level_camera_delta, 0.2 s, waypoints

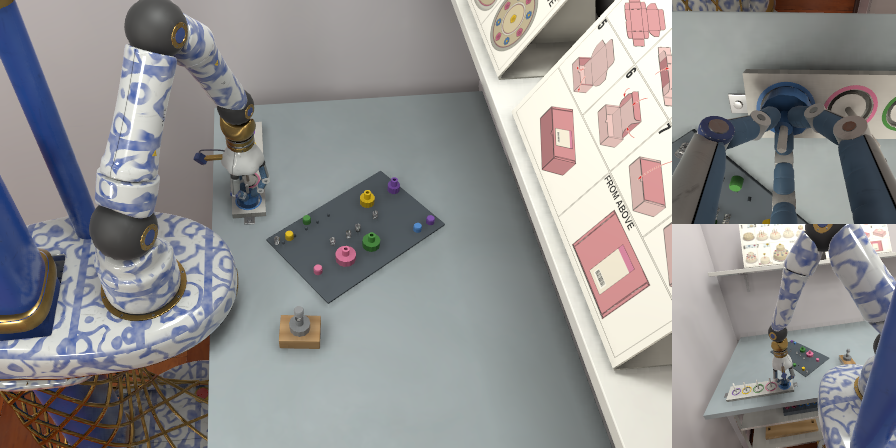R -200 1176 1104, 0 100 0, 40 0 92, 10, tips 0 -12 147, 11 6 146, -12 7 147. Base. Camera 1220, 0 76 65, 100 0 0

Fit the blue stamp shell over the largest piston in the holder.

R500493501500500500490t499511495i489495495m515490491 B500500500
